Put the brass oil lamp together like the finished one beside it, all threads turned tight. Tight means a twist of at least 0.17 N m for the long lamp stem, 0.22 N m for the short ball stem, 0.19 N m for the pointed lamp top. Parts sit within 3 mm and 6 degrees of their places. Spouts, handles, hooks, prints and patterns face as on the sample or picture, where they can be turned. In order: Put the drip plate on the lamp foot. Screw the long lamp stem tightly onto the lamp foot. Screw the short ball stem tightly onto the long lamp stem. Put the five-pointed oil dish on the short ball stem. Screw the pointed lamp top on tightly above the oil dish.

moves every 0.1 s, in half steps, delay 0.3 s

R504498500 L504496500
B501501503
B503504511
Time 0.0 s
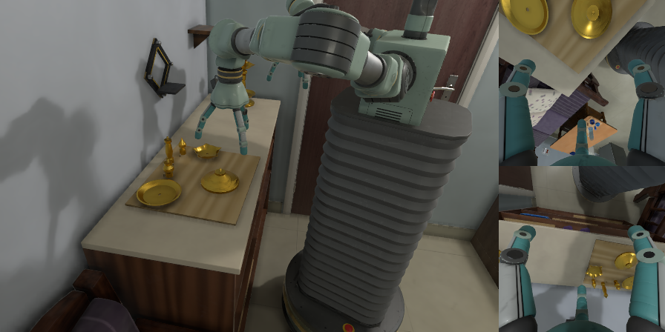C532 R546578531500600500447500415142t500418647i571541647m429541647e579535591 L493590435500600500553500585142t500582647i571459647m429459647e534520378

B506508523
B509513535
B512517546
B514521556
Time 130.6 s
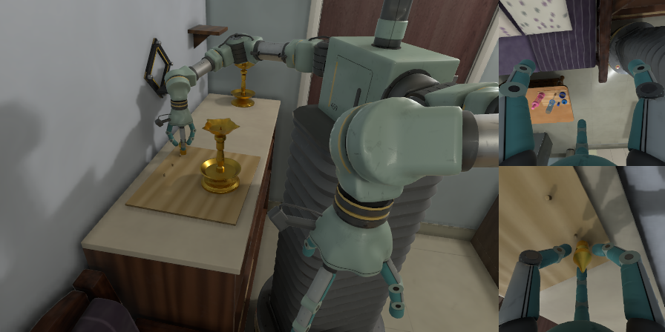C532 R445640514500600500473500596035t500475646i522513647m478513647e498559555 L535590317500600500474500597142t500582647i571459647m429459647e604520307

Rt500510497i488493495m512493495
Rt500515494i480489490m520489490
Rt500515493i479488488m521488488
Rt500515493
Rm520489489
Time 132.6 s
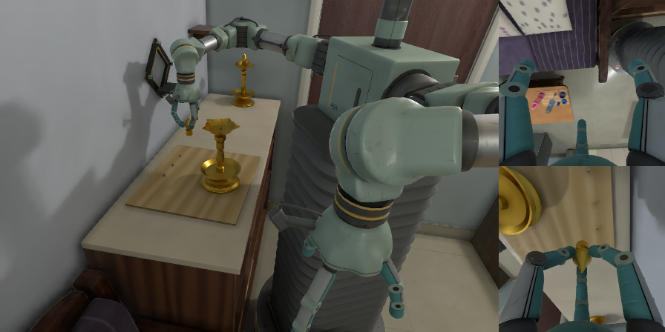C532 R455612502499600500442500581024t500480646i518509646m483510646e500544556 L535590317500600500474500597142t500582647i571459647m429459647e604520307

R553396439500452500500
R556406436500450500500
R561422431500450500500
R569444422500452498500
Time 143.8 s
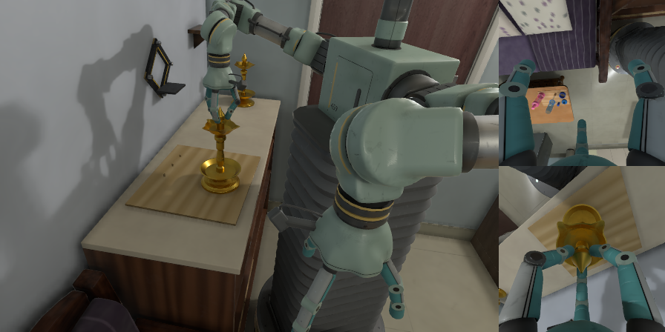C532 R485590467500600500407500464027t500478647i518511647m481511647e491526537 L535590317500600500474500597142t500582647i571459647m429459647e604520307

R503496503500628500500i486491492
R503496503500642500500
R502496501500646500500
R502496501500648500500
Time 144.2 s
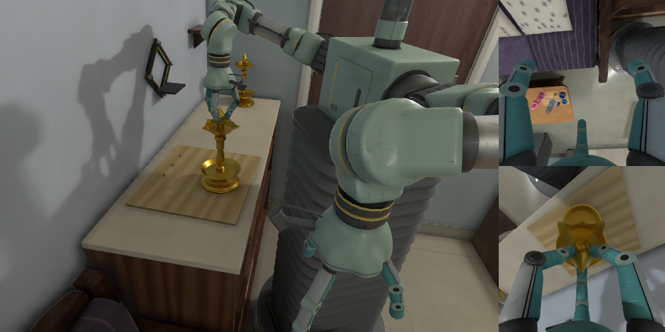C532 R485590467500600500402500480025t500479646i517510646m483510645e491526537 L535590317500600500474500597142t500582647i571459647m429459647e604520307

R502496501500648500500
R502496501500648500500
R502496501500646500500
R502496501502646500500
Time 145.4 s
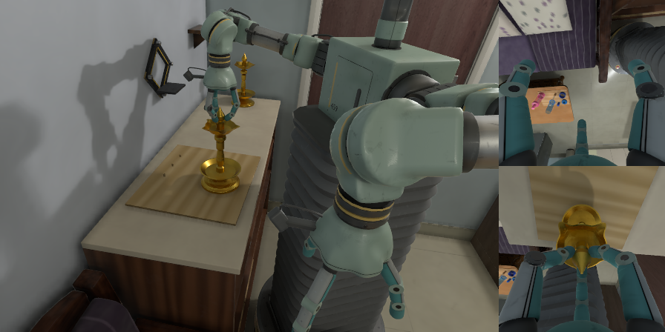C532 R485590467500600500566500575024t500480646i517510646m483510646e488537537 L535590317500600500474500597142t500582647i571459647m429459647e604520307

R500496502500646500500
R501496504500646500500
R501496504500648500500
R501496504502648500500e492536485
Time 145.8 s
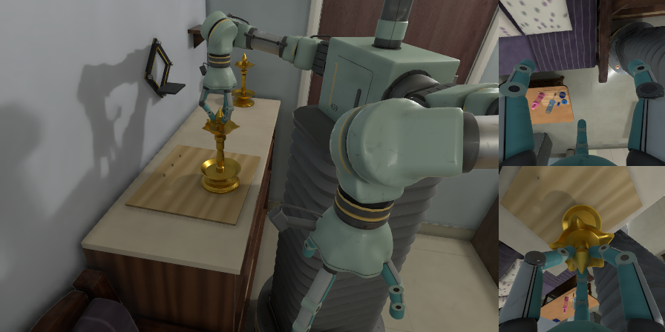C532 R485590467500600500600500502024t500480645i517510646m483510646e487542537 L535591317500600500474500597142t500582647i571459647m429459647e604520307

R501496504502648500500i487490493m513491493
R503496503502648500500
R503496503500648500500
R503496503500646500500
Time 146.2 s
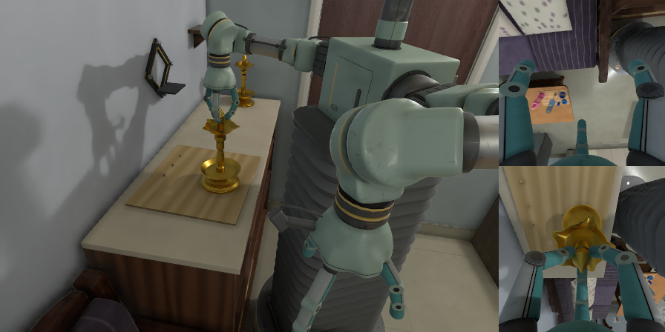C532 R485590467500600500569500427024t500480645i517510646m483510646e486547536 L535591317500600500474500597142t500582647i571459647m429459647e604520307

R503496503500646500500
R503496503500640500500t500508496i489493494m509493495
R503498503500604500500t500503499i496498499m503498499
R503496503500562500500t500499500i501500500m499500500
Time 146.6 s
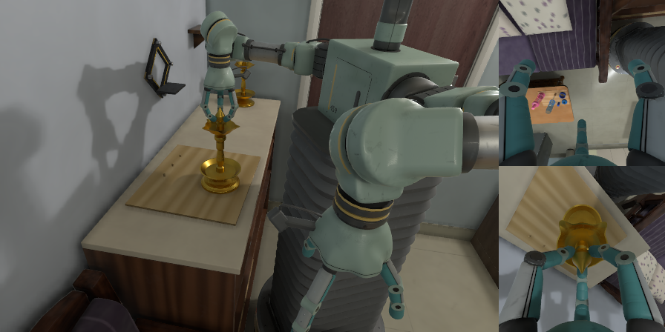C532 R485590467500600500482500402024t500480646i518510646m483510646e485555533 L535590317500600500474500597142t500582647i571459647m429459647e604521307

Rt500498500i502501500m498501500
R503498503500508500500t500497500i503501500m497501500
Rt500496500i503502500m497502500
Rt500494500i506504500m494503500
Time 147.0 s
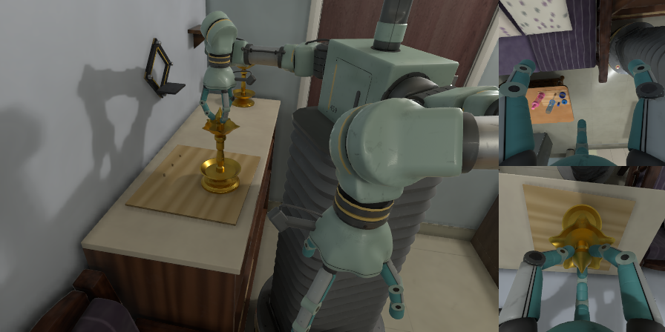C532 R485590467500600500440500420028t500478646i519510647m482511646e485558532 L535590317500600500474500597142t500582647i571459647m429459647e604521307

R500498502t500495500m494503500
hold
Rt500498500
R502498501500476500500
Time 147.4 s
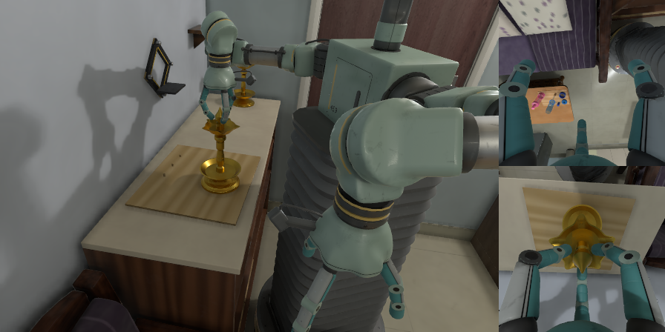C532 R485590467500600500439500421038t500473646i524513646m477514646e485558532 L535590317500600500474500597142t500582647i571459647m429459647e604521307

R502498501500430500500
R503498503500388500500t500499500
R501498504500362500500t500500501
R501498504500356500500t500500501
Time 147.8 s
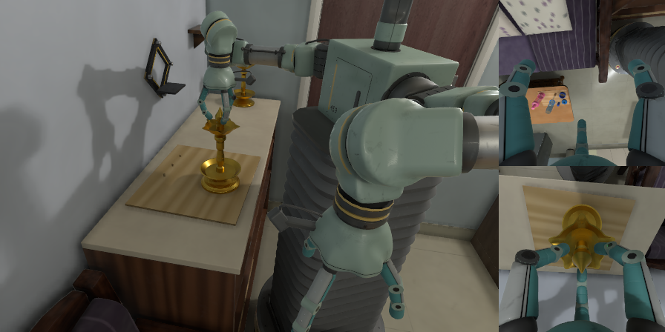C532 R485590467500600500443500417044t500470646i526515646m474515646e485557532 L535591317500600500474500597142t500582647i571459647m429459647e604521307

R503498503498354500500
R502498501498354500500
R502498501498352500500
R500498502500352500500
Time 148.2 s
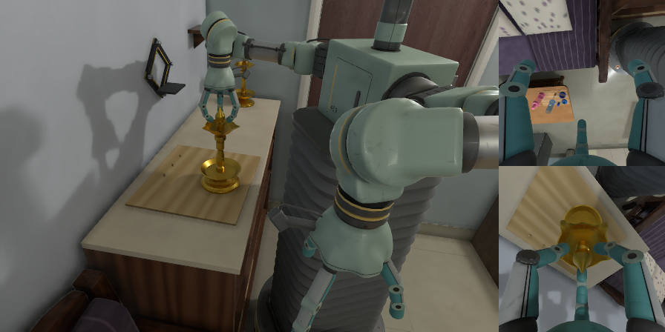C532 R485590467500600500515500401044t500470647i526515646m474515646e485552534 L535590317500600500474500597142t500582647i571459647m429459647e604521307

R501498504500354500500
R503498503500354500500
R503498503500354500500
R502498501500352500500
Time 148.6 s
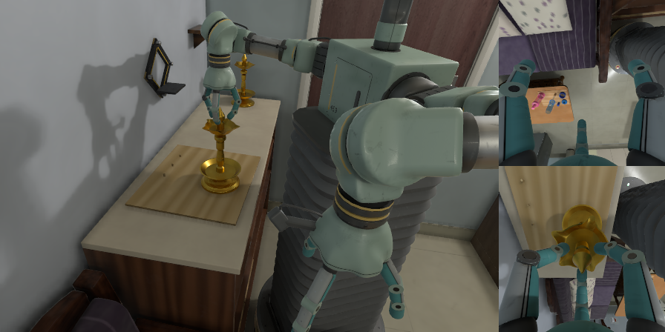C532 R485590467500600500583500445044t500470647i526515646m474515646e487546536 L535590317500600500474500597142t500582647i571459647m429459647e604521307

R502498501500352500500
R502498501498352500500
R503498503498354500500
R501498504498354500500
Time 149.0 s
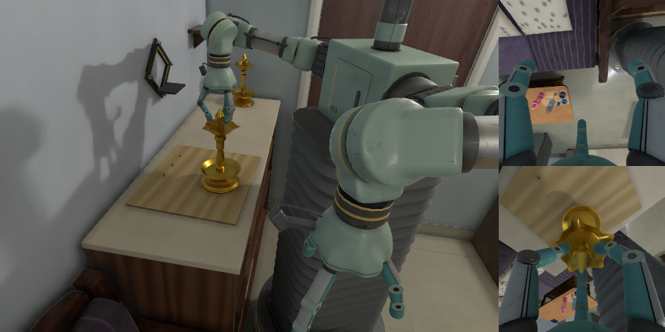C532 R485590467500600500597500524044t500470647i526515646m474515646e488541537 L535590317500600500474500597142t500582647i571459647m429459647e604521307

R501498504500354500500
R500498502500352500500
R502498501500352500500
R502496501500352500500
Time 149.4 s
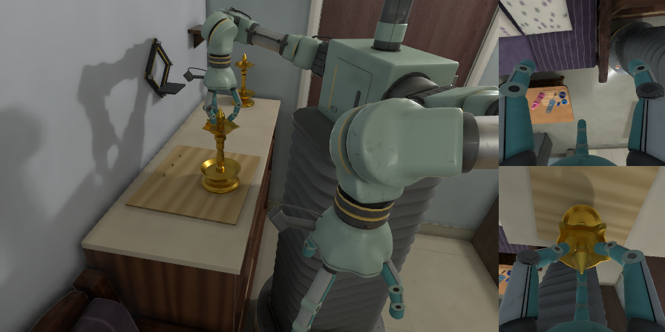C532 R485590467500600500548500588044t500470647i526515646m474515646e489537537 L535590317500600500474500597142t500582647i571459647m429459647e604521307

R502496501500352500500
R503498503500352500500
R503498503500352498500
R501498504500354498500
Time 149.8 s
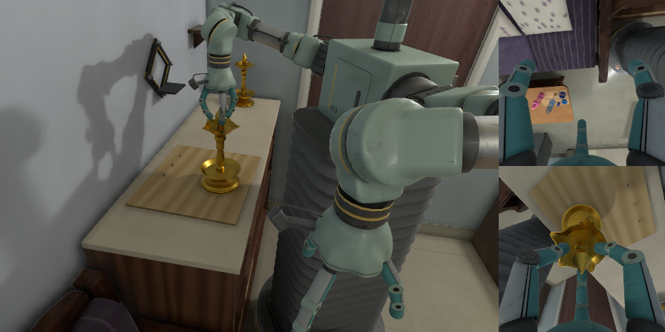C532 R485590467500600500467500594044t500470647i526515646m474515646e490533537 L535590317500600500474500597142t500582647i571459647m429459647e604521307

R500498502500354498500
R500498502498354500500t500509500i493496500m506496501
R502498501498352500500t500512500i490495500m509495501
R503498503498378500500t500503499i496498500m504497500
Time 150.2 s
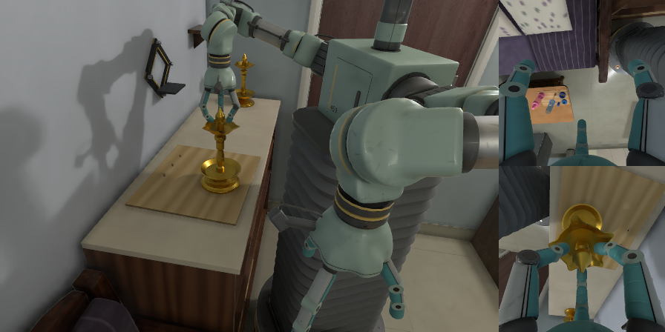C532 R485590467500600500408500539044t500470647i526515646m474515646e491529537 L535590317500600500474500597142t500582647i571459647m429459647e604521307

Rt500505498i494497498m506496497
R501498504500494500500t500509496i490494495m510494495
R501498504500562500500t500515495i483490492m516491492
R500498502500610500500t500513495
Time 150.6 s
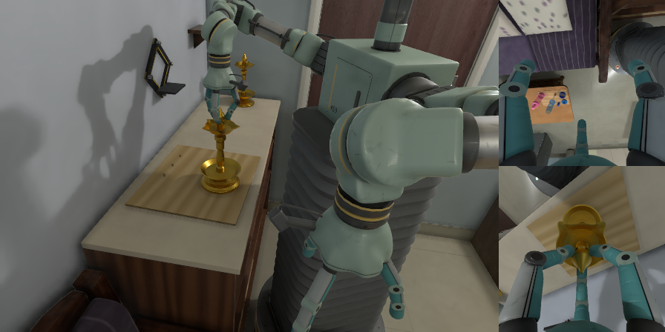C532 R485590467500600500407500463029t500477647i520511647m480511647e491526537 L535591317500600500474500597142t500582647i571459647m429459647e604521307

R500498502500636500500
R500498502500644500500
R500498502500648500500i485492492
R500498502500648500500
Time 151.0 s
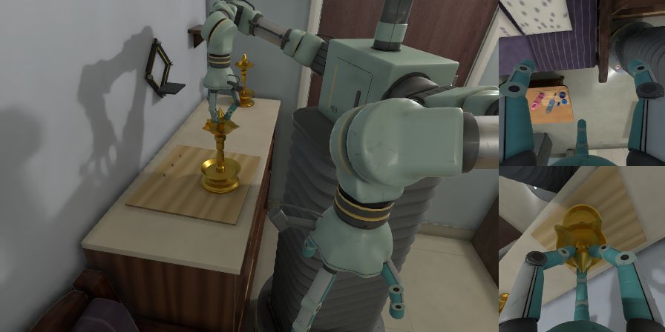C532 R485590467500600500400500494024t500480646i518510646m483510645e491527537 L535590317500600500474500597142t500582647i571459647m429459647e604521307

R500498502500648500500
R501498504502646500500
R501498504502646500500
R501498504502646500500
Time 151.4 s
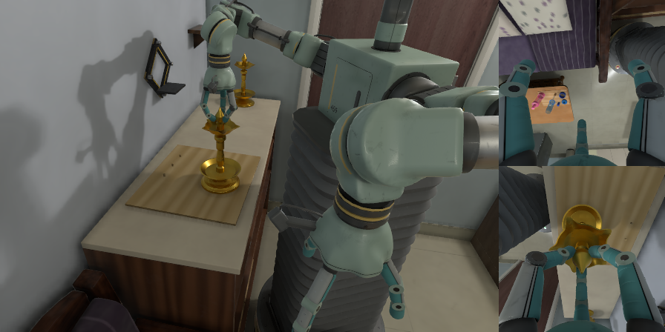C532 R485590467500600500428501569024t500480646i517510646m482509645e490530537 L535590317500600500474500597142t500582647i571459647m429459647e604521307

R503498503500648502500
R503498503500648502500
R503498503500648502500
R501498504500646500500
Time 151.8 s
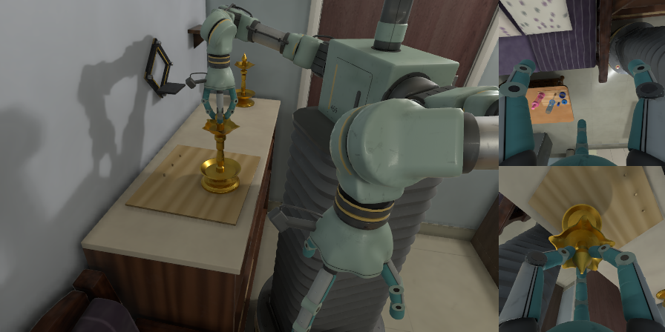C532 R485590467501600500502500600024t500480646i517510646m482509646e489534537 L535591317500600500474500597142t500582647i571459647m429459647e604521307

R501498504500646500500
R503498503500646500500
R503498503500648500500
R503498503500648500500
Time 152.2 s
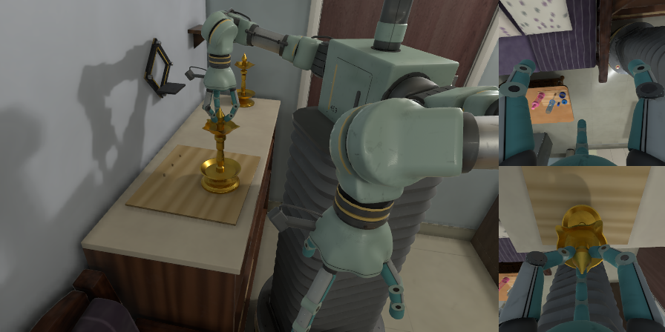C532 R485590467500600500576500566024t500480646i517510646m482510646e488538537 L535590317500600500474500597142t500582647i571459647m429459647e604521307

R500498502500646498500
R502498501500646498500
R502498501500646500500
R503498503502648500500
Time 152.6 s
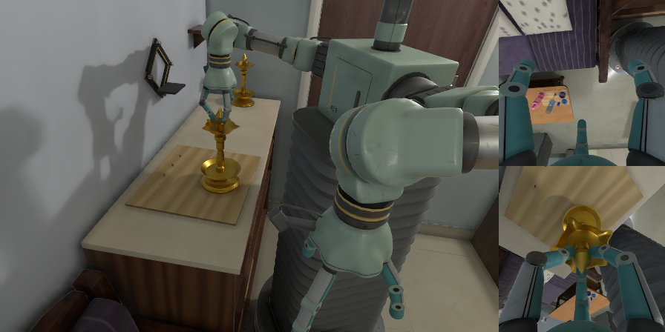C532 R485590467500600500599500488024t500480646i517511646m482510646e487542537 L535591317500600500474500597142t500582647i571459647m429459647e604521307

R503498503502648500500
R502498501500646500500
R502498501500646500500
R502498501500646500500
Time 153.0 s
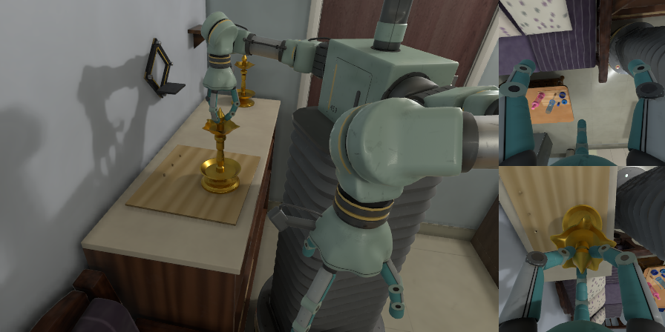C532 R485590467500600500558500419024t500480646i517511646m482510646e486547535 L535590317500600500474500597142t500582647i571459647m429459647e604521307

R500498502500646500500
R500498502500624500500t500506498i492495497m508496497
R500498502500584500500t500499500i500499500m501500500
R502498501500542500500t500499500i501501500m499501500
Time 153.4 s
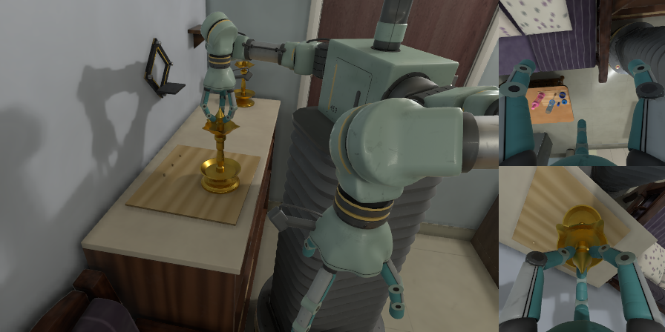C532 R485590467500600500479500402024t500480646i517511646m482510646e485553534 L535590317500600500474500597142t500582647i571459647m429459647e604521307

Rt500498500i502502500m497501500
Rt500497500i502502500m496502500
Rt500492500i506504500m493504500
Rt500492500
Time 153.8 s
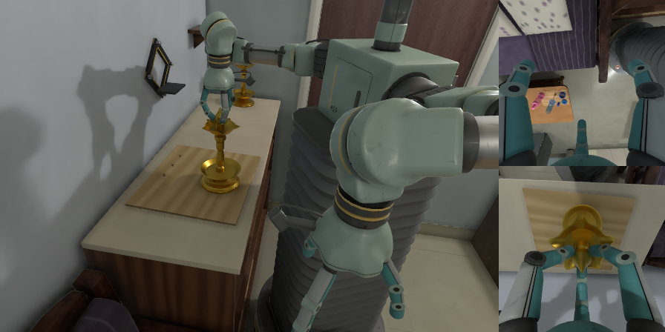C532 R485590467500600500437500422028t500478646i519511646m481511646e485556533 L535590317500600500474500597142t500582647i571459647m429459647e604521307

Rt500495500
R501498504498492500500i502501500m498501501
R501498504498454500500m499501501
R501498504498410500500e502482508
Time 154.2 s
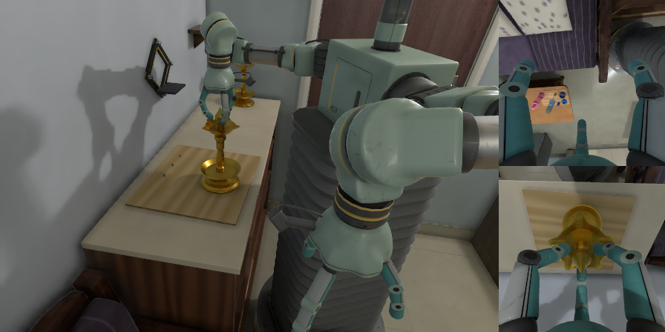C532 R485590467500600500437501422042t500470647i524514646m475514646e485557532 L535590317500600500474500597142t500582647i571459647m429459647e604521307

R503498503500372500500i501500500
R502498501500358500500
R502496501500354500500
R500496502498354500500
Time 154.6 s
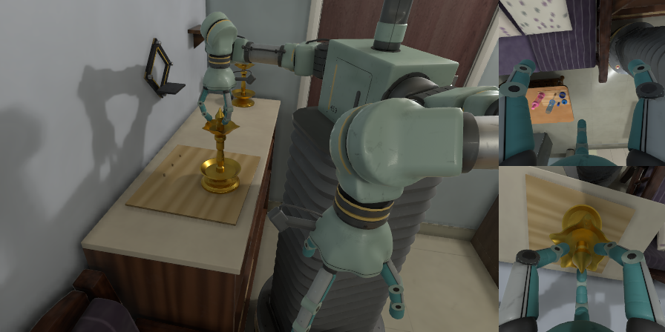C532 R485591467500600500462500408045t500470647i526515646m473515647e485555533 L535591317500600500474500597142t500582647i571459647m429459647e604521307

R501498504498354500500
R501498504498352500500
R503498503500352500500
R502498501500352500500
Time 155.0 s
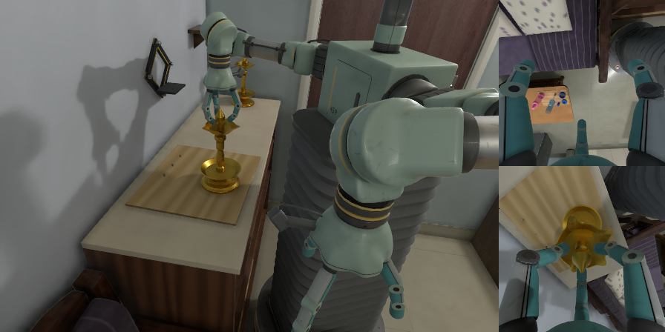C532 R485590467500600500542500409045t500470647i526515646m473515647e486550535 L535590317500600500474500597142t500582647i571459647m429459647e604521307

R502498501500354500500
R502498501498354500500
R503498503498354500500
R503498503498352500500
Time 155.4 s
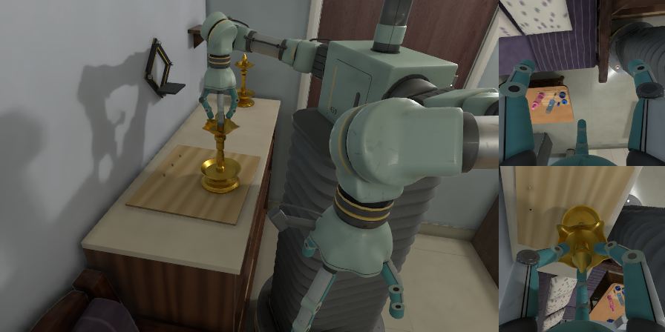C532 R485590467501600500595500470045t500470647i526515646m473515647e487544536 L535590317500600500474500597142t500582647i571459647m429459647e604521307

R501498504500352500500
R500498502500352500500
R500498502500352500500
R502498501498354500500
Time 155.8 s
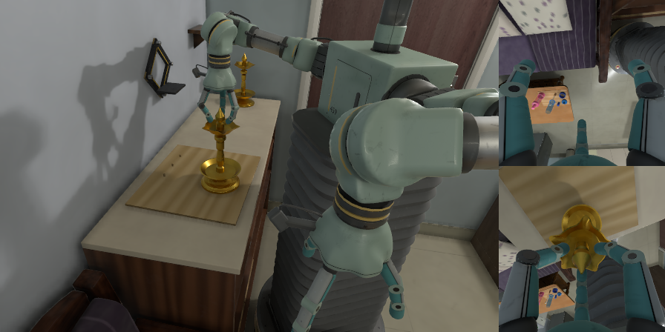C532 R485590467500600500586500550045t500470647i526515646m473515647e488539537 L535590317500600500474500597142t500582647i571459647m429459647e604521307

R503498503498354500500
R503498503498354500500
R503498503500352500500
R502498501500352500500
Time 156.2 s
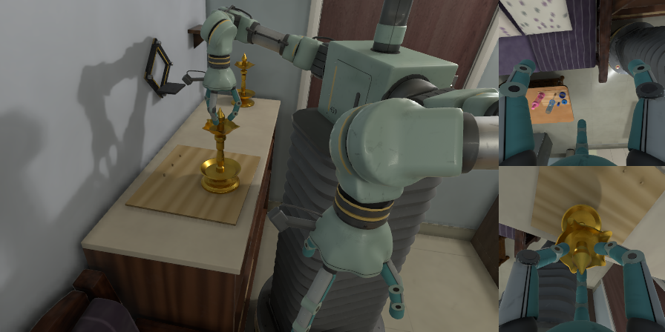C532 R485590467500600500521500598045t500470647i526515646m473515647e489535537 L535591317500600500474500597142t500582647i571459647m429459647e604521307

R502498501500352500500
R500498502500352500500
R501498504500352500500
R501496504500352500500t500504500i497498500m504498500
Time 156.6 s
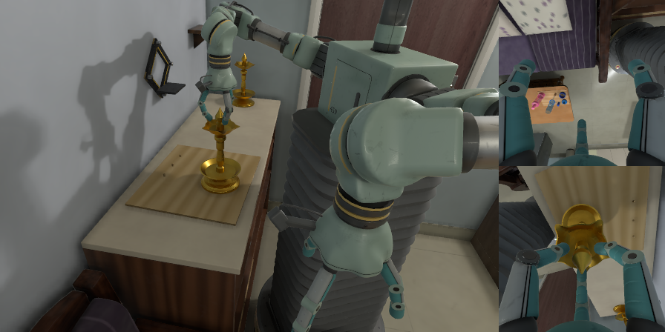C532 R485591467500600500441500581045t500470647i526515646m473515647e490532537 L535590317500600500474500597142t500582647i571459647m429459647e604521307

R501498504498354499500t500512500i490494500m511494500
R502498501500362498500t500503499i496498499m505497498
R502498501500402498500t500502500i498499500m503499500
R502498501500456500500t500502500i498499500m502499500
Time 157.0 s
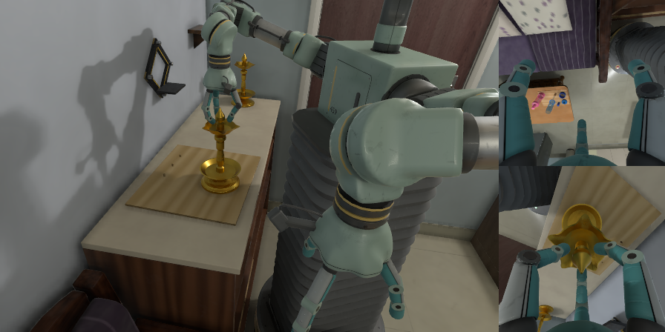C532 R485590467500600500401500511041t500472647i525514646m475514647e491528537 L535590317500600500474500597142t500582647i571459647m429459647e604521307

R502498501500530500500t500507499i493496498m507496498
R501498504500588500500t500502500i498499500m502498500
R501498504500626500500t500502499i498499499m503498499
R501498504500640502500t500507497i492496497m509494496
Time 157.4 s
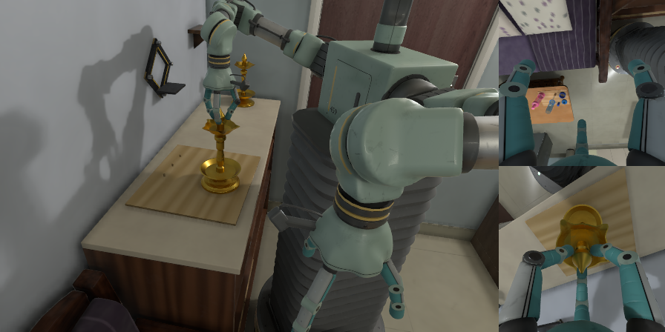C532 R485590467500600500408501461029t500478646i520511646m481511647e492526537 L535590317500600500474500597142t500582647i571459647m429459647e604521307

R502498501500644502500t500512495i485493493m514491492
R502498501500646502500t500513494i484492492m515490491
R502498501500646500500m514491492
R500498502500646500500
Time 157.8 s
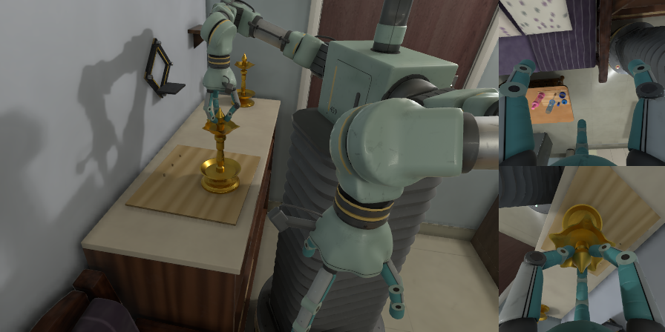C532 R485591467500600500404500526026t500479646i519510646m483510646e491529537 L535590317500600500474500597142t500582647i571459647m429459647e604521307

R500498502500646500500
R500498502500646500500
R500498502500644500500
R501498504500644500500
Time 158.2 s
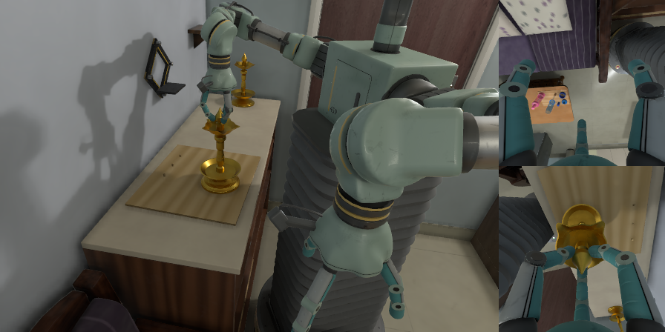C532 R485591467501600500454500589024t500480646i518510646m483510646e490532537 L535590317500600500474500597142t500582647i571459647m429459647e604521307

R501498504500644502500
R503498503500646502500
R502498501502646500500
R500498502500646500500
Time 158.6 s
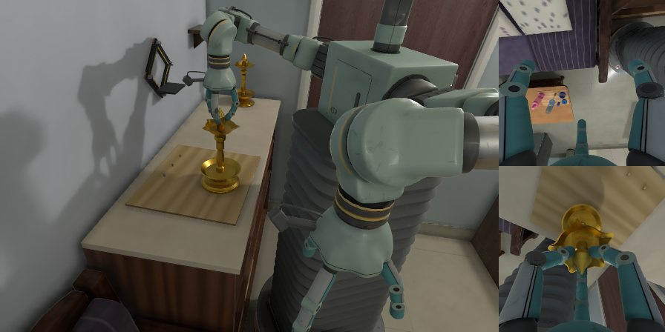C532 R485591467501600500533500594024t500480646i517510646m483510646e489536537 L535590317500600500474500597142t500582647i571459647m429459647e604521307

R500498502500646500500
R501498504500646500500
R503498503500646500500
R501498504500646500500
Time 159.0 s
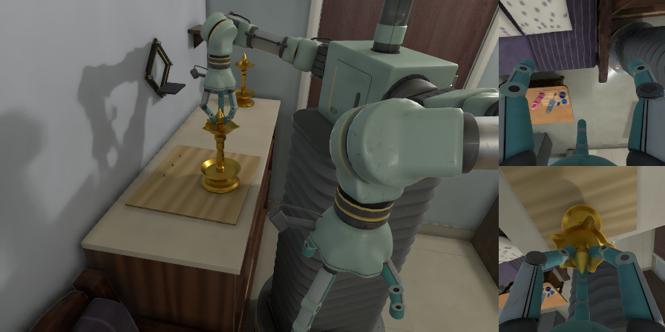C532 R485591467500600500592500540024t500480646i517510646m483511646e488540537 L535590317500600500474500597142t500582647i571459647m429459647e604521307

R502496501500646500500
R502498501502644500500
R503498503500644500500
R501498504500644500500
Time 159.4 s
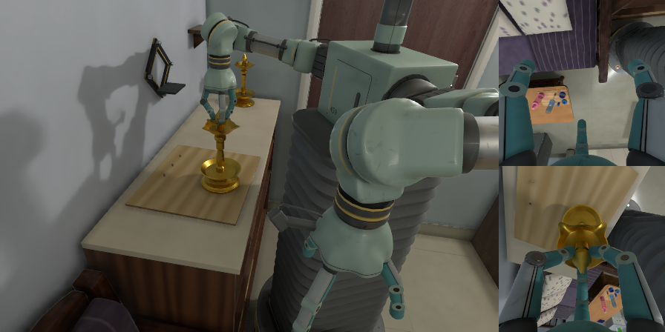C532 R485591467500600500591500459024t500480646i517510646m483511646e487544536 L535591317500600500474500597142t500582647i571459647m429459647e604521307

R501498504500646500500
R502498501500646500500t500511495i486491493m514490492
R502498501500646500500
R500498502500638500500t500508497i490493495m511492495
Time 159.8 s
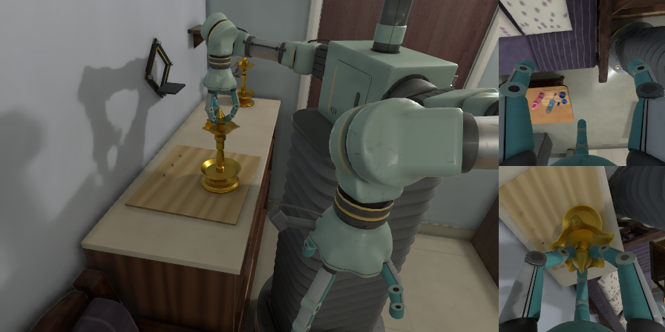C532 R485591467500600500533500406024t500480646i518510646m483511646e486549535 L535590317500600500474500597142t500582647i571459647m429459647e604521307

R501498504500602500500t500503499i496498499m504497499
R503496503500562500500t500499500i500501500m499501500
R503498503t500498500i501502500m498501500
Rt500497500i502502500m497502500
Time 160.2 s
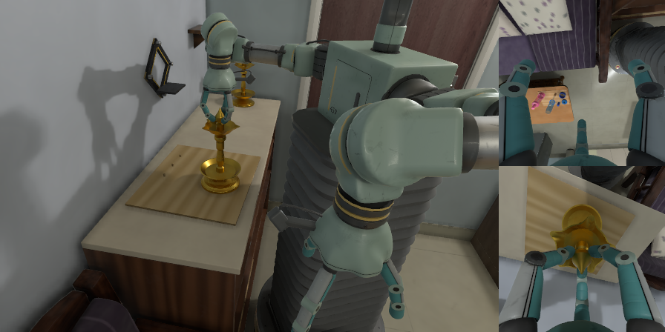C532 R485591467500600500454500411025t500479646i518510646m483510646e485555533 L535590317500600500474500597142t500582647i571459647m429459647e604521307

Rt500496500i503502500m497502500
Rt500494500i506504500m493503500
Rt500494500
Ri504502500
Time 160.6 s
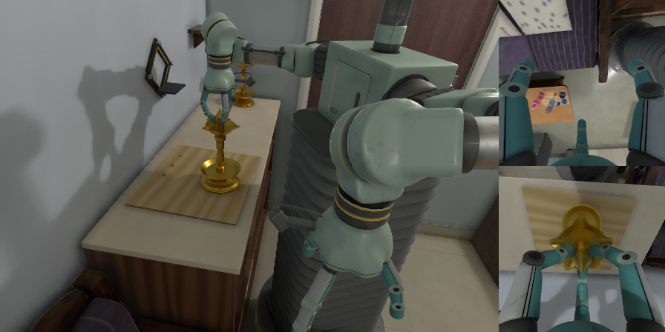C532 R485591467500600500439500421031t500476646i520512646m480512646e485556533 L535591317500600500474500597142t500582647i571459647m429459647e604521307

hold
R500498502500476500500
R500498502500432500500
R500498502500388500500
